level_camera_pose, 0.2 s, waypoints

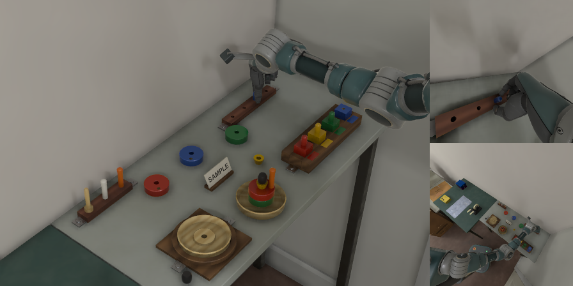R 121 1043 1483, 1 100 1, -8 -1 100, 14, tips 15 27 125, 15 68 125, 6 43 74, -10 40 66, -21 39 59. Base. Camera 1077, 1 63 78, 100 -2 0
R530761621501600501492499600014t500500500i500500500m500500500r500500500l500500500 B500500500

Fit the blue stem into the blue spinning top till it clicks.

R530761621501600501492499600006t500507499i500496500
